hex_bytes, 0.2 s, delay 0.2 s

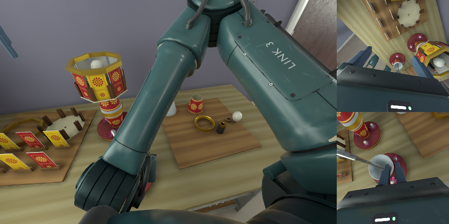R -86 351 208, -6 76 65, 100 6 2, 16. L -391 111 284, 0 100 0, 59 0 81, 110. Base. Head -24 41. Camera 484, 0 66 75, 100 0 0

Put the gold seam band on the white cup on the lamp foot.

94999195268C81F99B639800800800800800800000800800800800800
